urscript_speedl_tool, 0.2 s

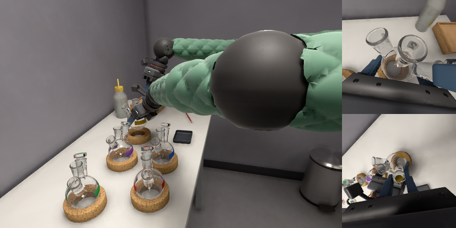R -105 289 818, -36 91 -20, 41 35 84, 30. L -152 376 793, -52 72 46, 66 -1 75, 84. Camera 463, -1 41 91, 100 3 0

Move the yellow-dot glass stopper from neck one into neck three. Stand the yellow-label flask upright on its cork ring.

speedl(in_tool([0.000, 0.000, 0.000, 0.00, 0.00, 0.00]), a=5) # right
rq_move(229) # right
speedl(in_tool([0.000, 0.000, 0.000, 0.00, 0.00, 0.00]), a=5) # left
rq_move(101) # left
